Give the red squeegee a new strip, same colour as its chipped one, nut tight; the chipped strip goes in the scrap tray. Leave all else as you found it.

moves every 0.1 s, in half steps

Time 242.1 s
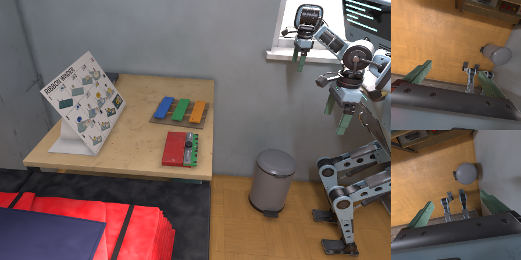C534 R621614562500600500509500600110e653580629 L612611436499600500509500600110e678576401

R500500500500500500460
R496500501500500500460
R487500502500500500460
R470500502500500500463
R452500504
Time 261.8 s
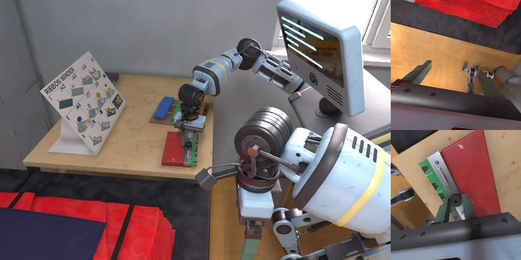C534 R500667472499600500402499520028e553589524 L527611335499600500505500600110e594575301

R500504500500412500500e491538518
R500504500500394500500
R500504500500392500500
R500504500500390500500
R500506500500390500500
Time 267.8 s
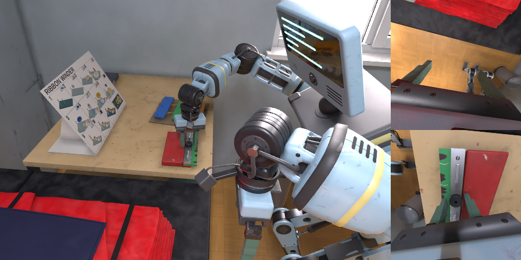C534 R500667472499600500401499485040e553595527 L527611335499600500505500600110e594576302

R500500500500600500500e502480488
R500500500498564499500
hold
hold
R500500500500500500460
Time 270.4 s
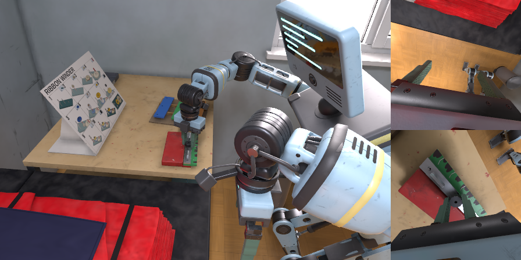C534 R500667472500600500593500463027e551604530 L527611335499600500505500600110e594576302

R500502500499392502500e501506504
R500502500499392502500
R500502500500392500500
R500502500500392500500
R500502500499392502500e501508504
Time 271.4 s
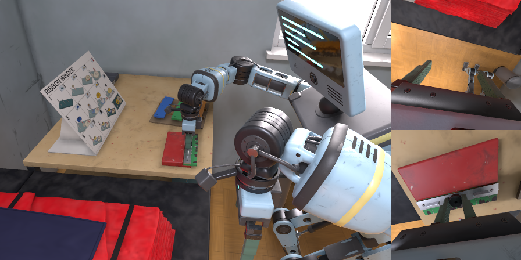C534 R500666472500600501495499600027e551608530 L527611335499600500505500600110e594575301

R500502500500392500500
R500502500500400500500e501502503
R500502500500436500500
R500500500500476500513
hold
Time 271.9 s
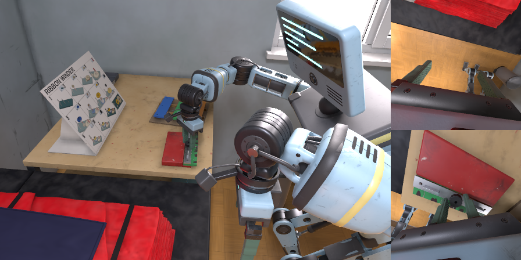C534 R500666472500600501441500580040e550609531 L527611335499600500505500600110e594576301

hold
hold
R500498500500508500500
R500498500500544500500
R500500500500584500500
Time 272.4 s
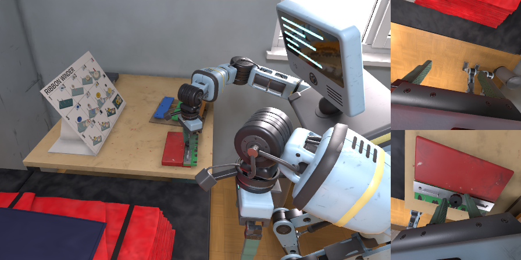C534 R500666472500600501460500591040e550609531 L527611335499600500505500600110e594575301

R500500500500604500500
R500500500500608500500
R500500500498608499500e502490501
R500500500498608499500
R500500500500606500500
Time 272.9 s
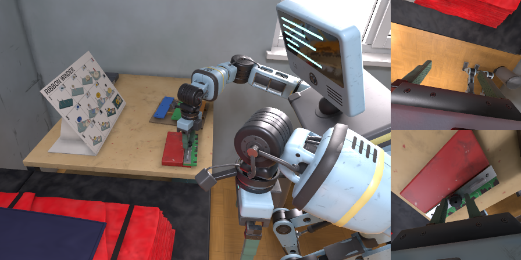C534 R500666472500600500555500584040e551607531 L527611335499600500505500600110e594576301

R500500500500606500500
R500500500500608500500e501486498
R500500500500608500500
R501500498500608500500
R500500500500608500500
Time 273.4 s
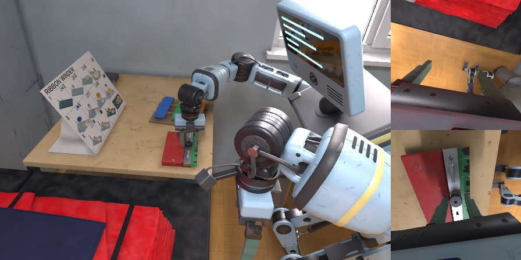C534 R500666472500600500600500499040e551605530 L527611335499600500505500600110e594575301

R500498500500608500500e501486496
R500500500500606500500
R500500500500606500500
R500502500500608500500
R500498500500608500500e503484497
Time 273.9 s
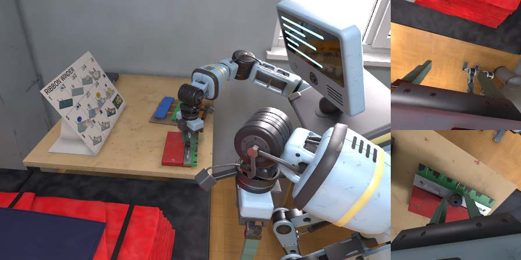C534 R500666472500600500554500416040e551602529 L527611335499600500505500600110e594575301

R500498500500606500500
R500500500500608500500
R500500500500608500500
R500500500500608500500e502484494
R500500500500608500500
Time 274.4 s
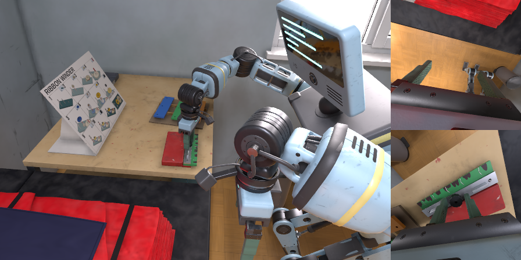C534 R500666472500600500459500409040e552599528 L527611335499600500505500600110e594575301

R500500500500606500500
R500502500498606499500
R500500500498608499500e503482492
R500498500500608500500
R500498500500608500500
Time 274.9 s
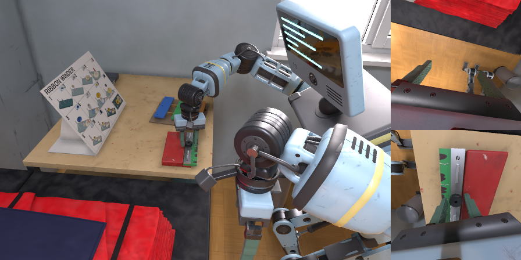C534 R500666472500600500401500485040e553594527 L527611335499600500505500600110e594576301

R500500500500600500500
R500502500500562500500
R500500500500522500500
R500498500
R500500500500500500460
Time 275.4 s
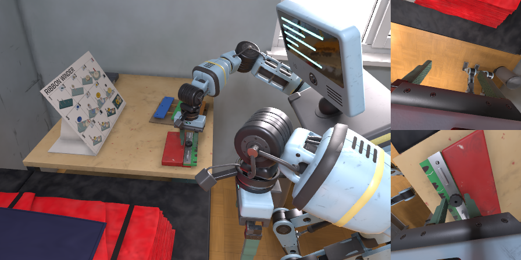C534 R500666472500600500403500523040e553592526 L527611335499600500505500600110e594576301

R500500500
hold
hold
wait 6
R501500503500456500500
R501500503500412500500
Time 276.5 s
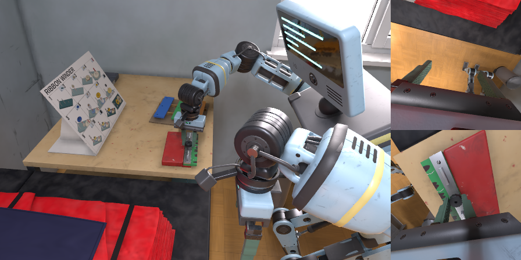C534 R500666472500600500401500511028e553593526 L527611335499600500505500600110e594576301

R499500502500394500500e498512506
R500502500500394500500
R500502500502392501500
R500502500502392501500
R500502500500392500500
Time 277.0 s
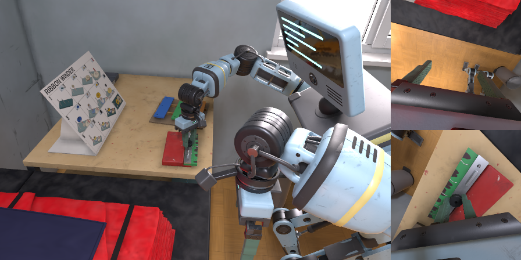C534 R500666473500600500436500423028e552597528 L527611335499600500505500600110e594576302

R500502500500392500500e499510504
R500502500500394500500
R498502499500392500500
R499502497500392500500
R501502498499392502500
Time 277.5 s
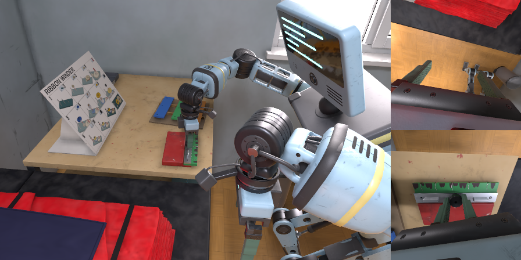C534 R500666473500600500530500405028e552601529 L527611335499600500505500600110e594576301

R501502498499392502500e497508501
R501502498500392500500
R501502498500392500500
R501502498499392502500
R501502498499392502500e499508502
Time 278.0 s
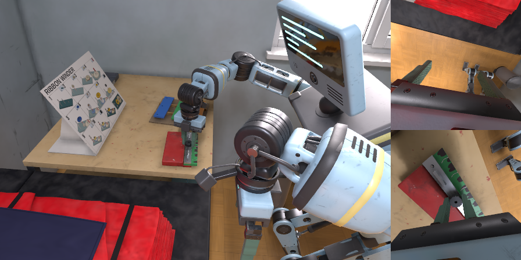C534 R500666473500600500596500473028e551604530 L527611335499600500505500600110e594575301

R501502498500392500500
R501502498500392500500
R501502498499392502500
R501502498499392502500e499506502
R501502498499392502500
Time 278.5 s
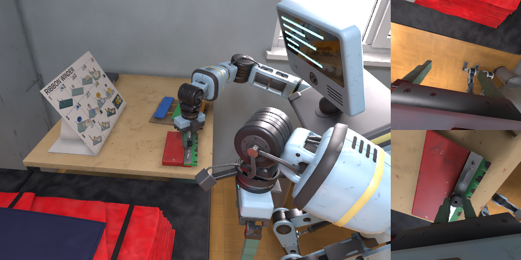C534 R500666473500600500575500566028e551606530 L527611335499600500505500600110e594575301

R501502498500392500500
R501502498500392500500
R501502498497392501500e501508504
R501502498497392501500
R503502499500392500500
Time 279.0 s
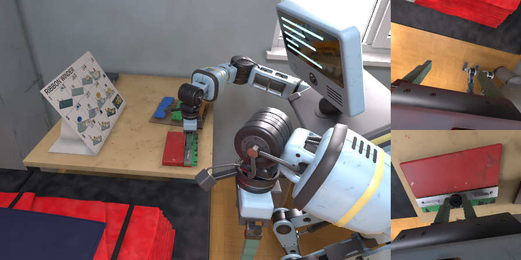C534 R500666472500600500485500599028e551609531 L527611335499600500505500600110e594576301

R502502501500400500500e498504499
R502502501500436500500
R500500500500476500512
hold
hold
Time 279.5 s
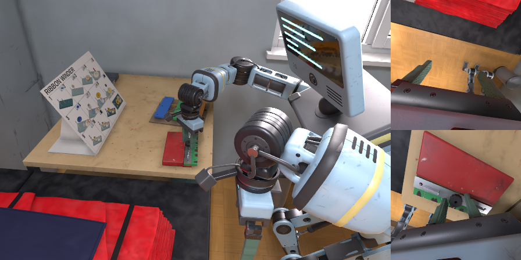C534 R500666473500600500441500580040e551609531 L527611335499600500505500600110e594576302

hold
R500498500500508500500
R500498500500544500500
R500500500500584500500
R500500500500604500500
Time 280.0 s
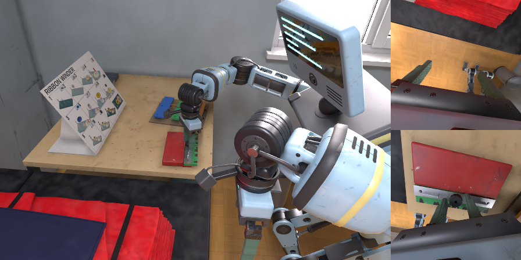C534 R500666472500600500469500595040e551609531 L527611335499600500505500600110e594576302

R500500500500606500500e501490498
R500500500498608499500
R500500500498608499500
R500500500500608500500e501490498
R500500500500608500500
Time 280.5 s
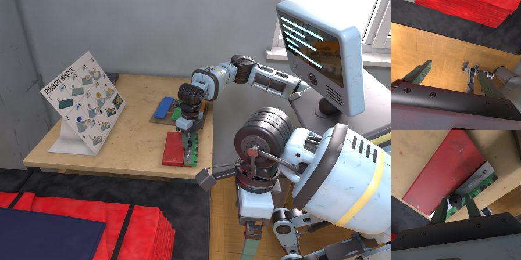C534 R500666473500600500563500578040e551607531 L527611335499600500505500600110e594576301

R500500500500606500500
R500500500500606500500e501490498
R500500500500608500500
R500500500500608500500
R500502500500608500500e501488496
